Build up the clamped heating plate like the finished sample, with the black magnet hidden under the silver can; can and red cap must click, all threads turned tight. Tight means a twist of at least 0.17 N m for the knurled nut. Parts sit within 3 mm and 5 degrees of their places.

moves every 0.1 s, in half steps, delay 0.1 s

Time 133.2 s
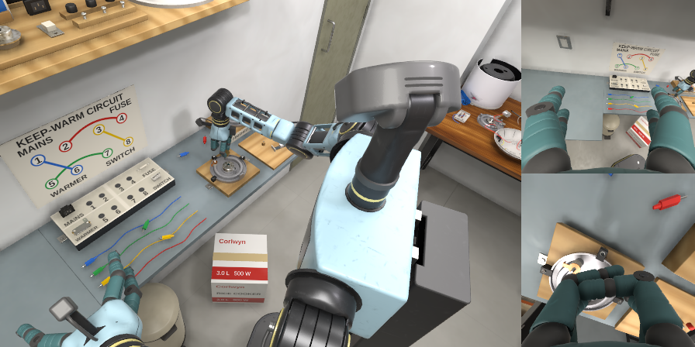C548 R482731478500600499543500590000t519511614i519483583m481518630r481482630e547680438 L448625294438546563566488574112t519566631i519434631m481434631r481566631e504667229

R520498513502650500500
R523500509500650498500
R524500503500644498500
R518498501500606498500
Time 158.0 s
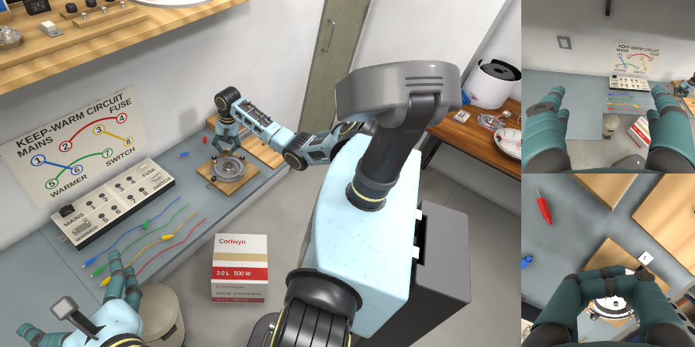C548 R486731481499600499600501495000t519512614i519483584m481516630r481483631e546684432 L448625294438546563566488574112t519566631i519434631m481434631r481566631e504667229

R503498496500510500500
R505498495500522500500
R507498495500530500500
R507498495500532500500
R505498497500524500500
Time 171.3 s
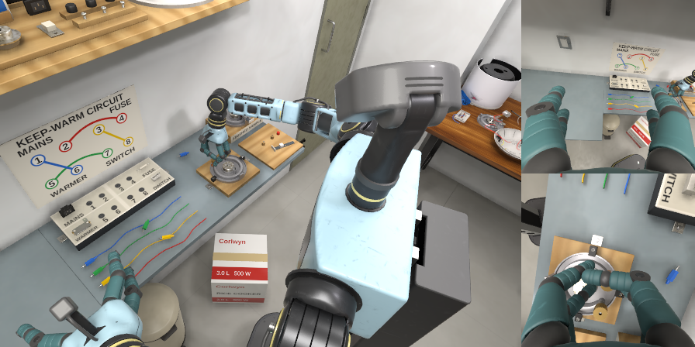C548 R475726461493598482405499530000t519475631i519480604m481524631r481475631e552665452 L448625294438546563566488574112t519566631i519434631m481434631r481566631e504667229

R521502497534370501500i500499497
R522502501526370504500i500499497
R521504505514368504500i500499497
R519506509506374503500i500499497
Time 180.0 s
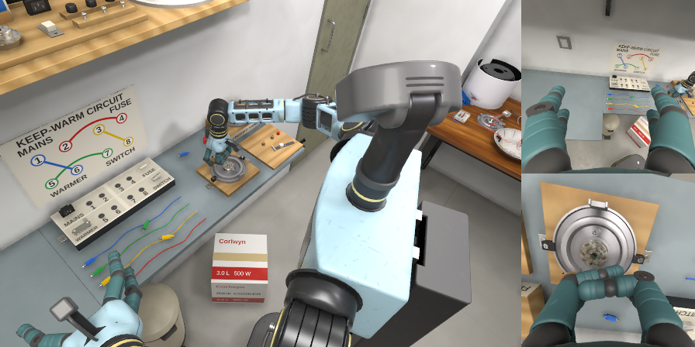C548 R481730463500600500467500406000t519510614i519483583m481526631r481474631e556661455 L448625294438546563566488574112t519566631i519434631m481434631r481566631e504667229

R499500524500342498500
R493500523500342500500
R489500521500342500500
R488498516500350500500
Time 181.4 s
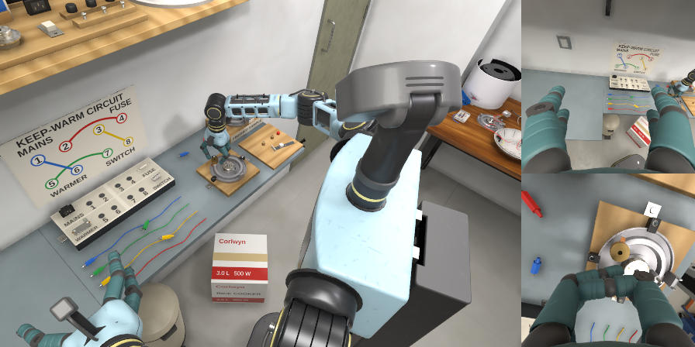C548 R478730469500600500590500457000t519510614i519483583m481525631r481475632e552659454 L448625294438546563566488574112t519566631i519434631m481434631r481566631e504667229

Rm500492498r500508498
Rm500493499r500508498
Rm500494499r500508498
Rm500493498
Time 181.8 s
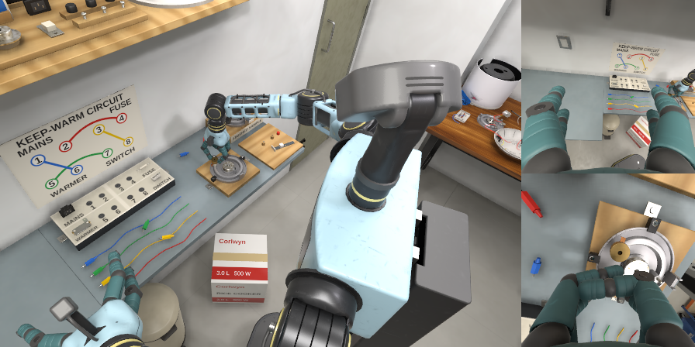C548 R478730469500600500590500457000t519510614i519483583m481518630r481482631e552659454 L448625294438546563566488574112t519566631i519434631m481434631r481566631e504667229

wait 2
R509498495500548500500
R514498490500598500500e514500504
R519498483500636500500e520502505
R515498478500652500500e518504503
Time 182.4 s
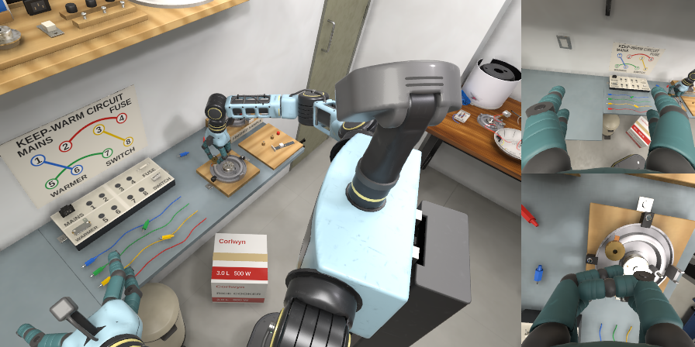C548 R479730468500600500573500432000t519510614i519483583m481518630r481482631e554660455 L448625294438546563566488574112t519566631i519434631m481434631r481566631e504667229

R512498475500658500500
R506498473500660500500
R500498474500660500500
R496498475500660500500
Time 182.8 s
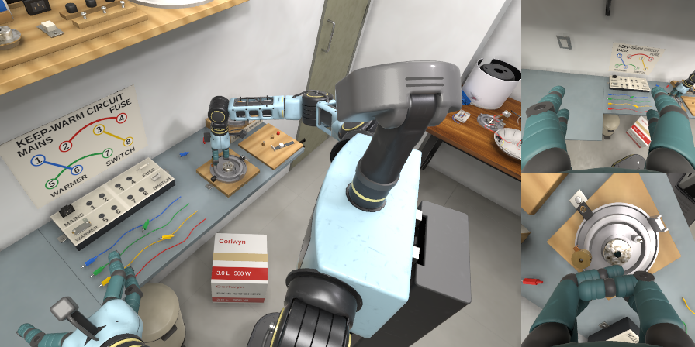C548 R481730464500600500496500400000t519510614i519483583m481518630r481482631e556661455 L448625294438546563566488574112t519566631i519434631m481434631r481566631e504667229

R489498476500660500500
R487498480500660500500
R482498483500660500500
R479498489500660500500e478514485
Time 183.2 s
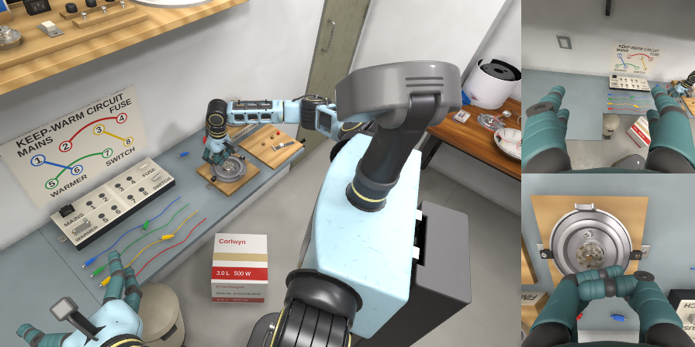C548 R479730461500600500420500439000t519510614i519483583m481518630r481482631e554664453 L448625294438546563566488574112t519566631i519434631m481434631r481566631e504667229

R477500493500660500500
R478498499502660500500
R479498505502660500500
R480500509502660500500
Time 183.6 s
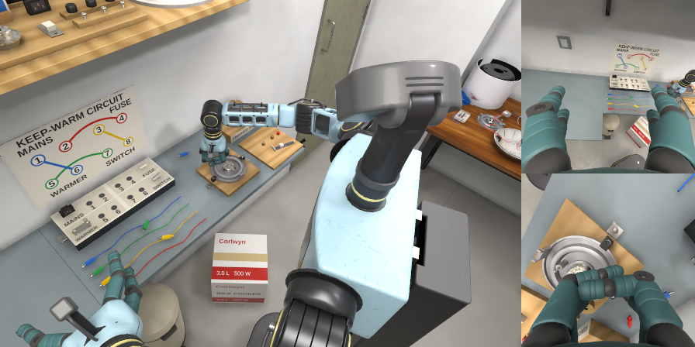C548 R475730460501600500403501523000t519510614i519483583m481518630r481482631e550667450 L448625294438546563566488574112t519566631i519434631m481434631r481566631e504667229

R482498516502662502500
R487498518502662502500
R493498521502660502500e482510487
R497498524500660500500e486508488
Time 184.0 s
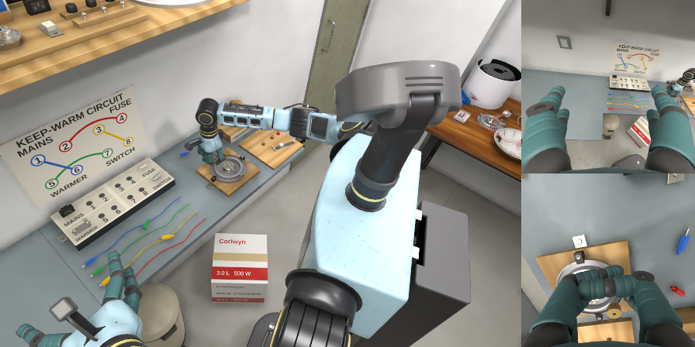C548 R472730463500600500457500590000t519511614i519483583m481518630r481482631e547669447 L448625293438546563566488574112t519566631i519434631m481434631r481566631e504667229

R502498525500660500500e489508490
R509498523500660500500e495510491
R513498522502660500500
R519498519502660500500
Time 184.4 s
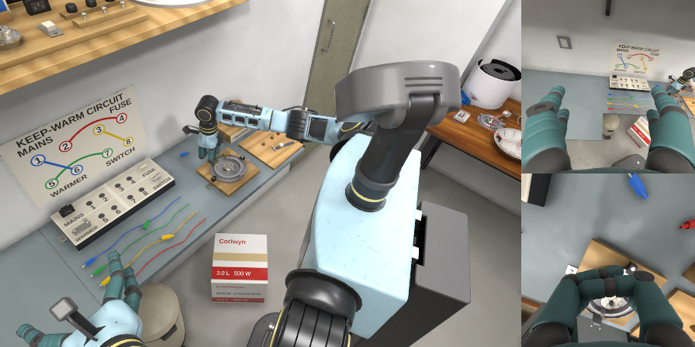C548 R472730467500600499542501591000t519511614i519483583m481518630r481483631e546671445 L448625294438546563566488574112t519566631i519434631m481434631r481566631e504667229

R522498515502660500500
R525498510500652500500
R520498505500610498500
R512498502500564498500
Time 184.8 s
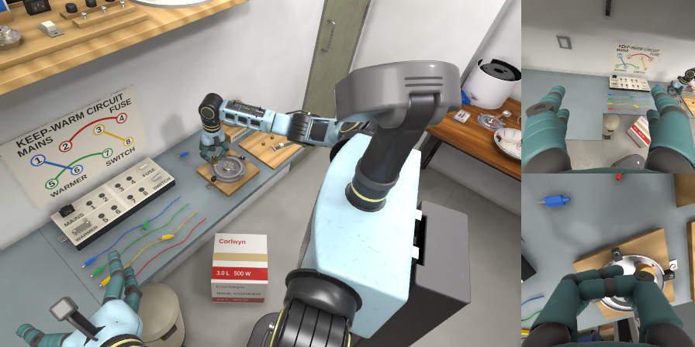C548 R475730469499600500596501527000t519511614i519483583m481518630r481482631e548674444 L448625294438546563566488574112t519566631i519434631m481434631r481566631e504667229

hold
R504498499
hold
hold
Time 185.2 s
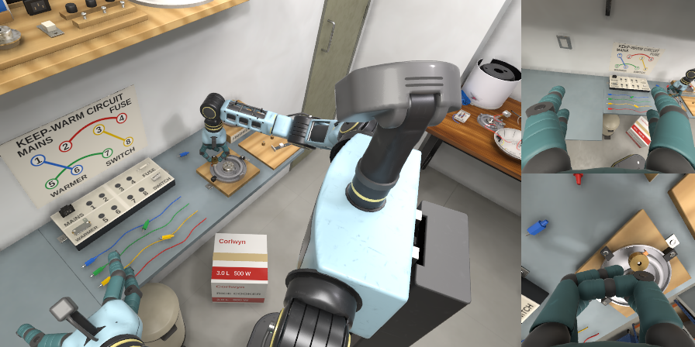C548 R476730469500600500600500509000t519511614i519483583m481518630r481482631e548675443 L448625294438546563566488574112t519566631i519434631m481434631r481566631e504667229

hold
Rm500504500r500496500
Rm500503499r500497499
Rr500497499
Rt500507496m500504500r500496500
R502500500m500505501r500495501
hold
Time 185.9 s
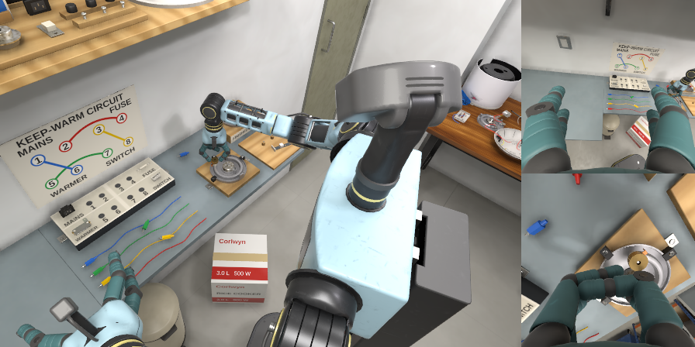C548 R476730469500600500600500509000t519511614i519483583m481521630r481478630e548675443 L448625293438546563566488574112t519566631i519434631m481434631r481566631e504667229

Rt500507495m500503501
hold
hold
R494498497500454502500
R487498494500406502500
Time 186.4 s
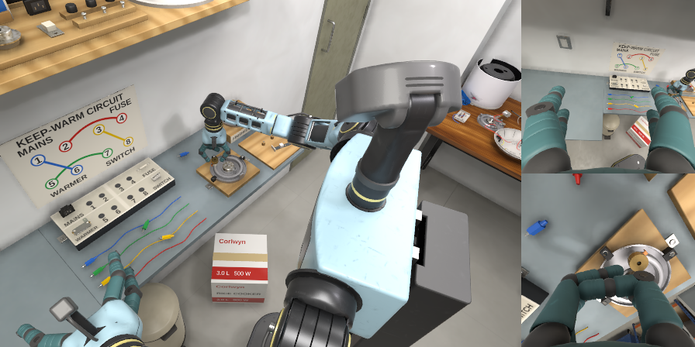C548 R476730469500600500600500510000t519511615i519483583m481525631r481475631e548674444 L448625293438546563566488574112t519566631i519434631m481434631r481566631e504667229

R483498491500370500500e486478512
R484498488500356500500e486476512
R486500484500352500500
R489500480500350500500
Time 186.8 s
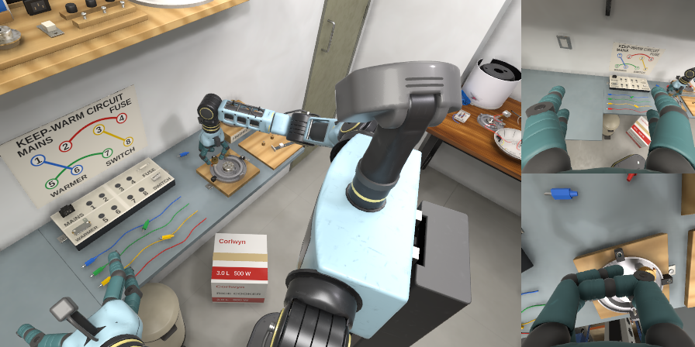C548 R473730468500600500571500570000t519511615i519483583m481525631r481475631e546671445 L448625293438546563566488574112t519566631i519434631m481434631r481566631e504667229

R493498477500350502500
R499498476498350502500
R503498476498350500500
R507498477498348500500
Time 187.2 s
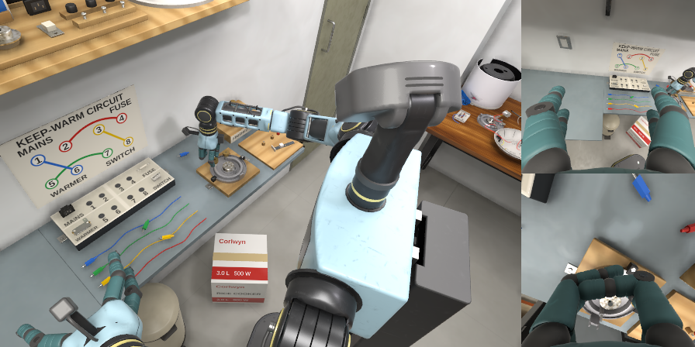C548 R472730464500600500496500600000t519511615i519483583m481525631r481475631e546670447 L448625293438546563566488574112t519566631i519434631m481434631r481566631e504667229

R513498480500348500500
R517498482500350500500e517484519
R521500483500350500500
R524500487498350500500
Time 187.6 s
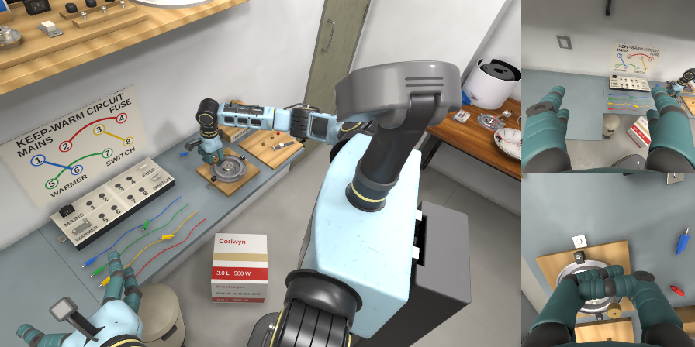C548 R473730461500600501423499564000t519511615i519483583m481525631r481475631e549668449 L448625293438546563566488574112t519566631i519434631m481434631r481566631e504667229

R525500494498350500500
R527500498498348500500
R526498504500348498500
R525498508500350498500
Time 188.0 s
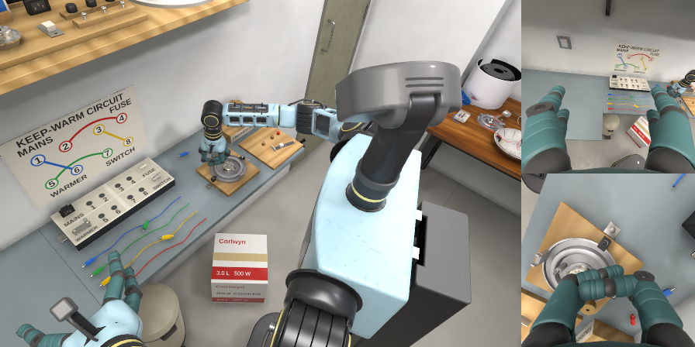C548 R477730460500600500401500486000t519511615i519483583m481525631r481475631e553665452 L448625293438546563566488574112t519566631i519434631m481434631r481566631e504667229

R523498511500350500500
R520500517498350500500
R515500520498348500500
R511498522500348500500
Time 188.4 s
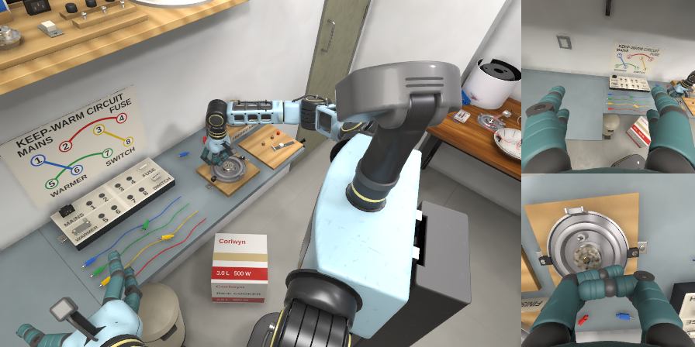C548 R480730462500600500444500417000t519511615i519483583m481525631r481475631e556663454 L448625293438546563566488574112t519566631i519434631m481434631r481566631e504667229

R507498523500348500500
R503498523502350500500e491482507
R497498522500350500500
R491498521500350500500
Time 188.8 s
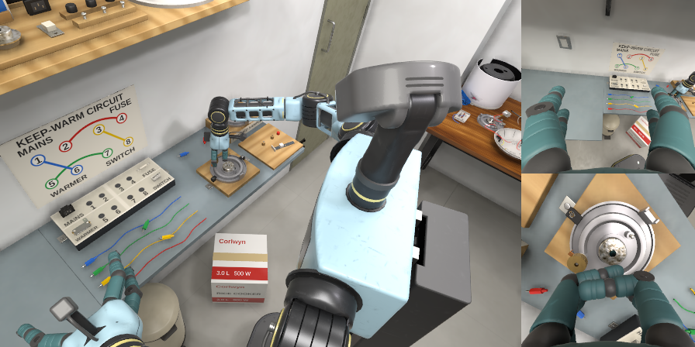C548 R481730466500600500524500403000t519511615i519483583m481525631r481475631e555660455 L448625294438546563566488574112t519566631i519434631m481434631r481566631e504667229

R487500518500348500500
R486500514500356500500
R488498510502394502500
hold
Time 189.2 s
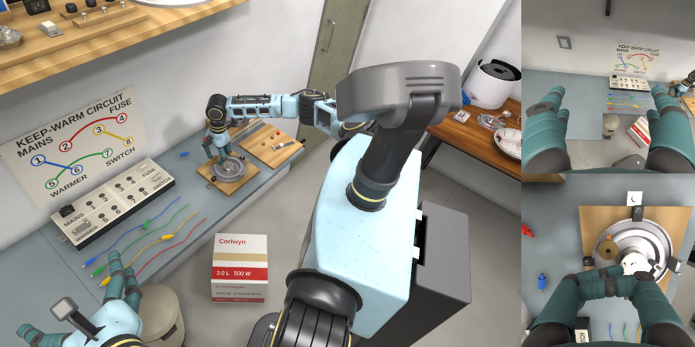C548 R479731469501600499587499450000t519511615i519483583m481525631r481475631e552659455 L448625294438546563566488574112t519566631i519434631m481434631r481566631e504667229

hold
R500498500500492500500
hold
hold
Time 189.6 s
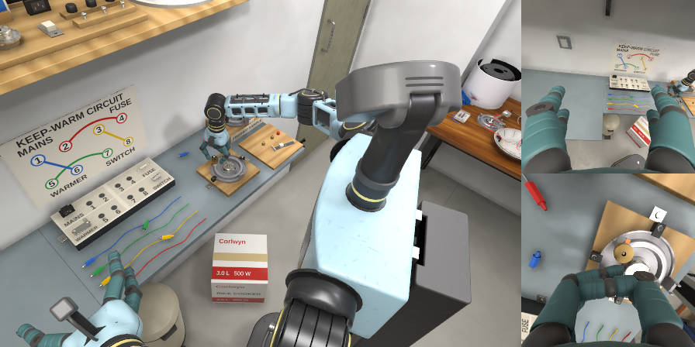C548 R478730469500600500594500466000t519511615i519483583m481525631r481475631e551659454 L448625294438546563566488574112t519566631i519434631m481434631r481566631e504667229

hold
Rm500497501r500503501
Rm500493499r500507499
Rr500508498
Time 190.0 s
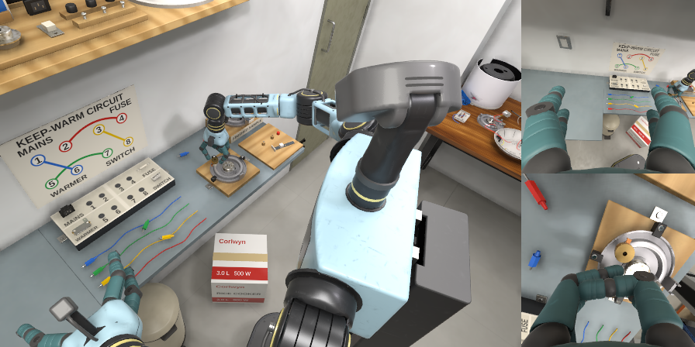C548 R478730469500600500594500466000t519511615i519483583m481523631r481477631e551659454 L448625294438546563566488574112t519566631i519434631m481434631r481566631e504667229

Rm500493498r500508498
Rm500493499r500507498
Rm500493498r500507498
Rr500507498
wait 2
R509498495500546500500
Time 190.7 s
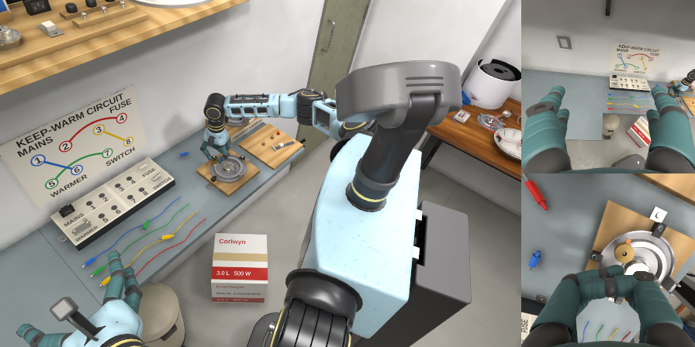C548 R478730469500600500594500466000t519511615i519483583m481519630r481482630e551659454 L448625294438546563566488574112t519566631i519434631m481434631r481566631e504667229

R516498490500592500500
R520498485500630500500
R519500481500644500500
R515500478500650500500e514504502
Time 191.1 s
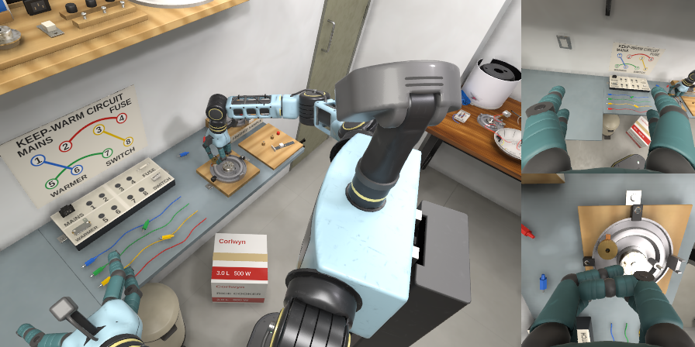C548 R480730467500600500560500420000t519511615i519483583m481518630r481482630e554660455 L448625294438546563566488574112t519566631i519434631m481434631r481566631e504667229

R511500477500650500500
R506498475500652500500
R502498474500652500500
R496500475500652500500
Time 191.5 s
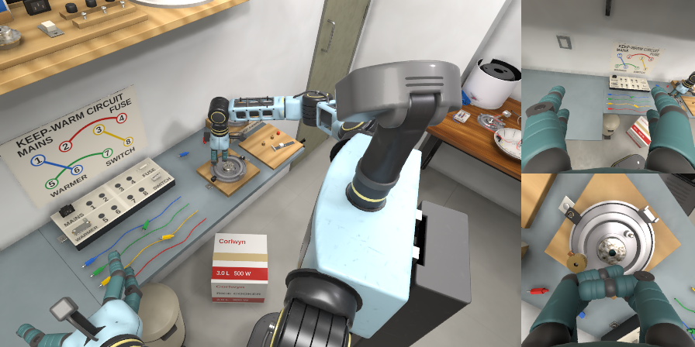C548 R481730464500600500481500402000t519511615i519483583m481518630r481482630e556661455 L448625294438546563566488574112t519566631i519434631m481434631r481566631e504667229

R491500478500652500500
R486498482500650500500
R484498484500650500500
R479498489500652500500
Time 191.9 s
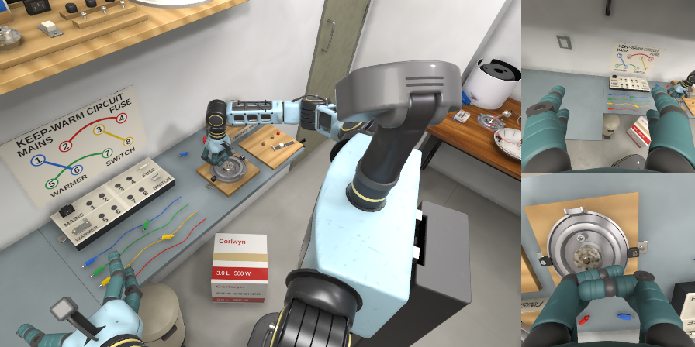C548 R479730461500600500415500448000t519511615i519483583m481518630r481482630e554664453 L448625294438546563566488574112t519566631i519434631m481434631r481566631e504667229

R479500493500652502500e476514486
R478500499500652502500
R479498503500652502500
R480498509500652500500
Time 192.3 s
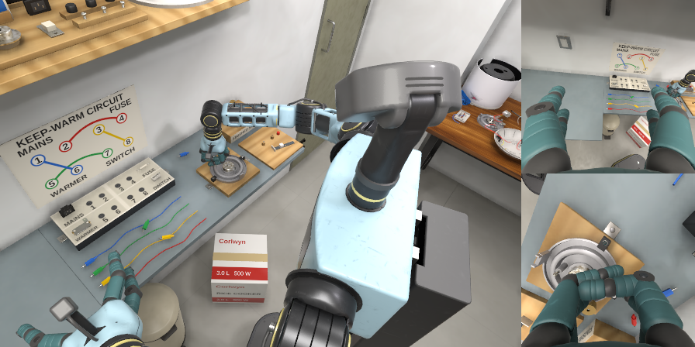C548 R475730460500600500404500529000t519511615i519483583m481518630r481482630e551666450 L448625293438546563566488574112t519566631i519434631m481434631r481566631e504667229

R484500512500650500500
R486500516502650500500
R491498519502650500500
R495498521502652500500
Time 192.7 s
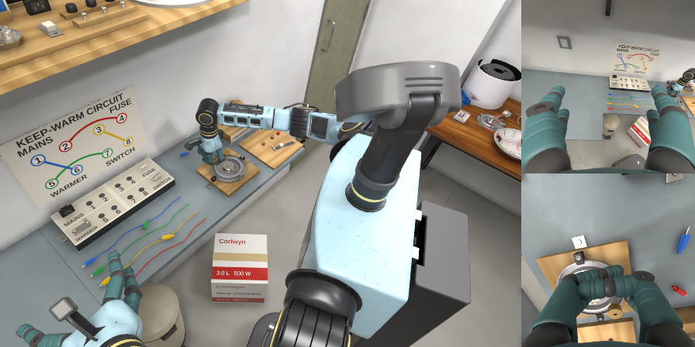C548 R472731463500600500457500590000t519511615i519483583m481518630r481483630e547669447 L448625293438546563566488574112t519566631i519434631m481434631r481566631e504667229

R501498522502652500500
R505498523502652500500e495508491
R511498522502652500500e499508494
R515498520502650500500e505508495
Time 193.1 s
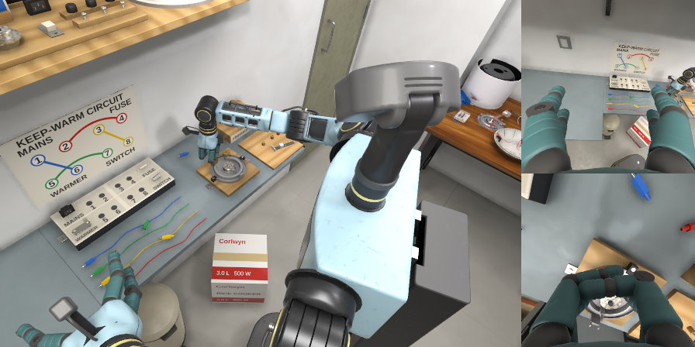C548 R472730466500600500539500592000t519511615i519483583m481518630r481483630e546671446 L448625294438546563566488574112t519566631i519434631m481434631r481566631e504667229

R520500517500650500500
R522500513500650500500
R523500509500644500500
R520498505502606500500
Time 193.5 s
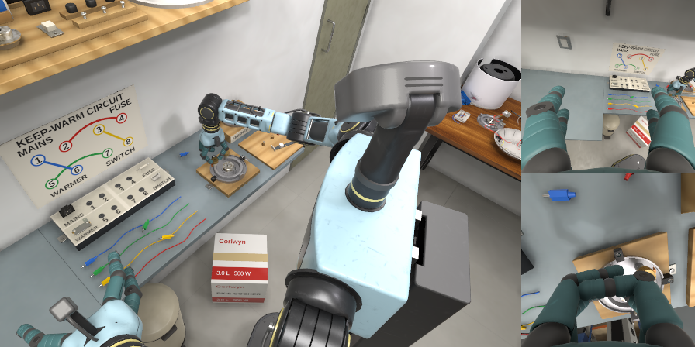C548 R475731469500600499594500534000t519511615i519483583m481518630r481482630e547673445 L448625293438546563566488574112t519566631i519434631m481434631r481566631e504667229

hold
hold
hold
hold
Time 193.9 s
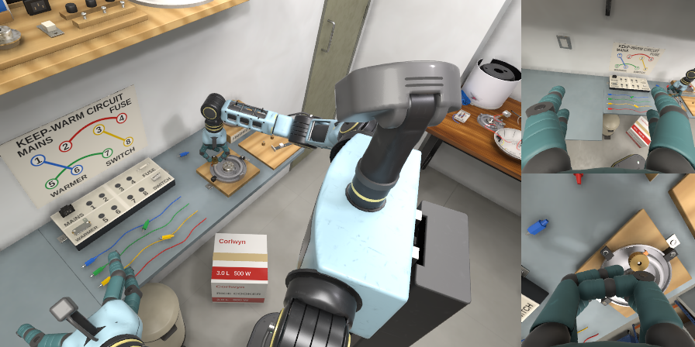C548 R476731469500600500600500509000t519511615i519483583m481518630r481482630e549674444 L448625293438546563566488574112t519566631i519434631m481434631r481566631e504667229

hold
Rm500504500r500496500
Rm500503499r500497499
Rr500497499
Rt500507495m500504500r500496500
Rm500505501r500495501
hold
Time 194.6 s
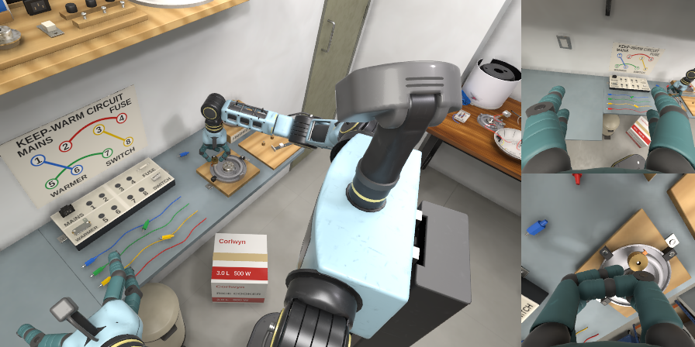C548 R476730469500600500600500509000t519511615i519483583m481521629r481478630e549674444 L448625293438546563566488574112t519566631i519434631m481434631r481566631e504667229

Rm500503501
Rm500502501
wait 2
R494500497500454500500
R487500494500408500500
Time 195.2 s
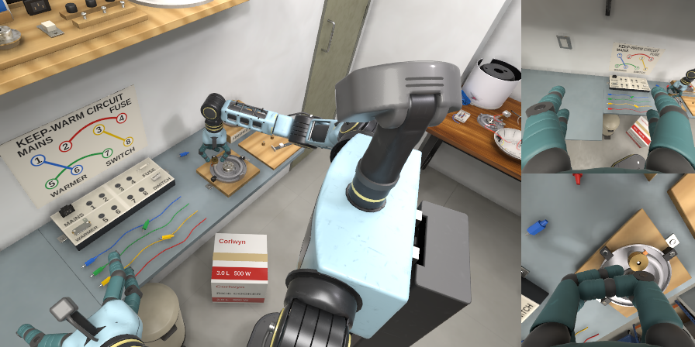C548 R476730469500600500600500510000t519511615i519483583m481526631r481475631e548674444 L448625293438546563566488574112t519566631i519434631m481434631r481566631e504667229

R483500491500372500500
R482498487500358500500
R486498484500352500500e488478512
R489498480498350500500
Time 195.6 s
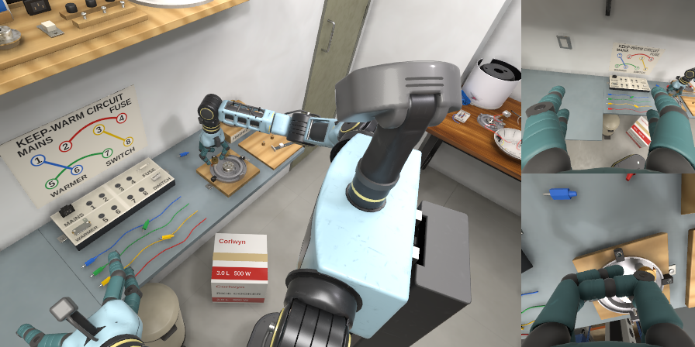C548 R473731468500600500572500570000t519511614i519483583m481526631r481475631e546672445 L448625294438546563566488574112t519566631i519434631m481434631r481566631e504667229

R495498477498348500500
R499498478498350500500
R503498476500350500500
R507498477498350502500
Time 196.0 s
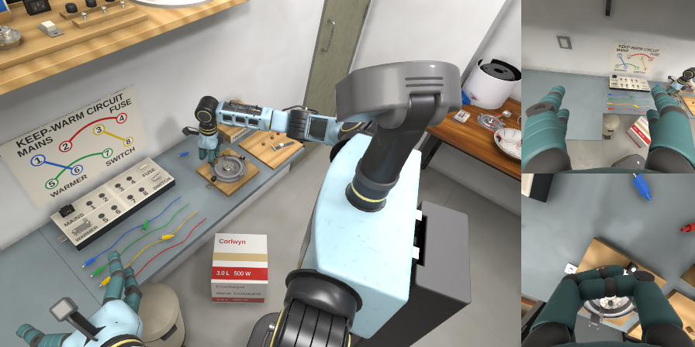C548 R472731464500600500497500600000t519511614i519483583m481526631r481475631e546669447 L448625293438546563566488574112t519566631i519434631m481434631r481566631e504667229

R513500480498348500500
R517500480498348500500
R520500485500348500500
R524500489500350500500
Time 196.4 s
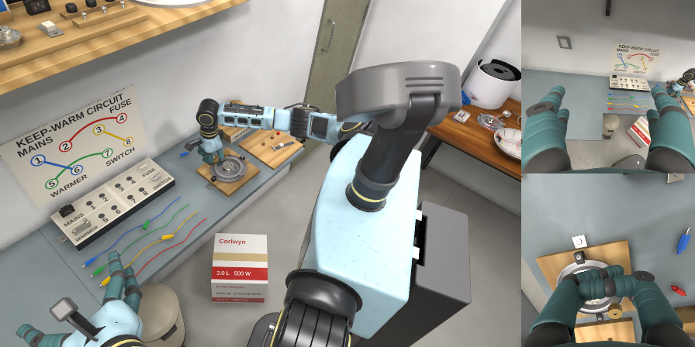C548 R473731461500600500423500564000t519511614i519483583m481526631r481475631e549668449 L448625293438546563566488574112t519566631i519434631m481434631r481566631e504667229

R525498494498350500500e521480519
R525498498498350500500e519478519
R526498502498350500500e517478519
R525500508500350500500e518480517
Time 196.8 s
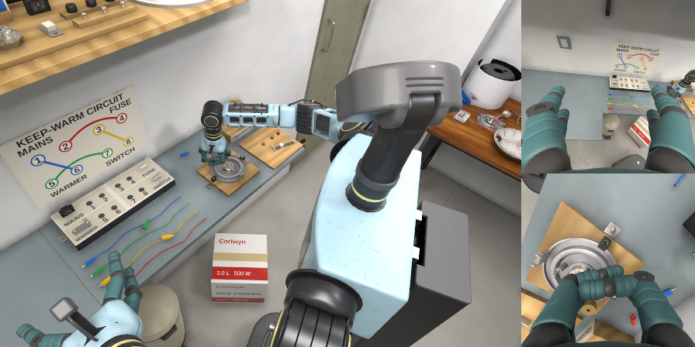C548 R477730460500600500401500487000t519511614i519483583m481526631r481475631e553665452 L448625293438546563566488574112t519566631i519434631m481434631r481566631e504667229

R523500511500348500500
R520500517500348500500
R515498520500348500500
R511498522500350498500
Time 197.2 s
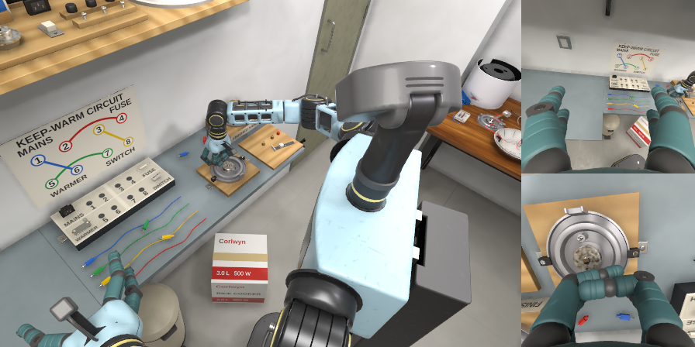C548 R480731462500600500444500417000t519511614i519483583m481526631r481475631e556662454 L448625294438546563566488574112t519566631i519434631m481434631r481566631e504667229

R507498523500350498500
R501500522500350500500
R495498521500348500500
R491500521500348500500
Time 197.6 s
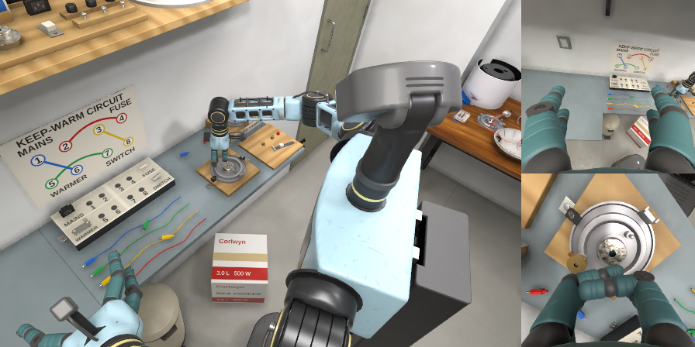C548 R481731466500600500523500403000t519511614i519483583m481526631r481475631e555660455 L448625294438546563566488574112t519566631i519434631m481434631r481566631e504667229

R487498518500348500500
R486498516500356500500
R489498508500396502500
R493498503502440502500
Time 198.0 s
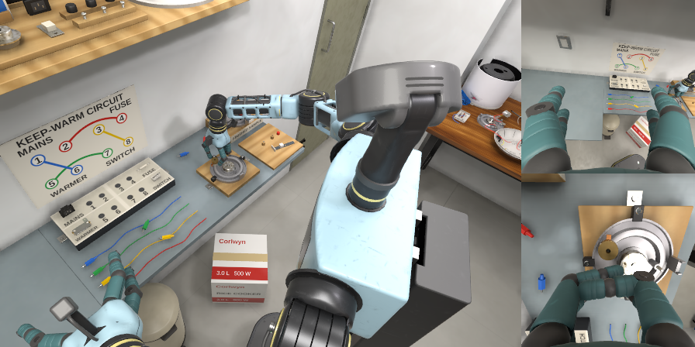C548 R479731469501600499587499450000t519511614i519483583m481526631r481475631e552659454 L448625294438546563566488574112t519566631i519434631m481434631r481566631e504667229

hold
R502498500
R502498500500498500500
hold
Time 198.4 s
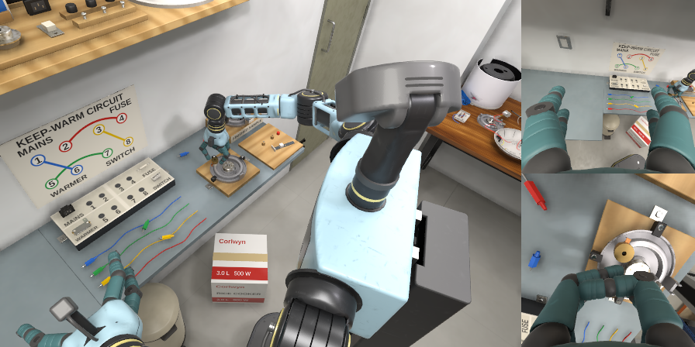C548 R478731469500600500594500466000t519511614i519483583m481526631r481475631e552659454 L448625294438546563566488574112t519566631i519434631m481434631r481566631e504667229

hold
hold
Rm500497501r500503501
Rm500493499r500506499
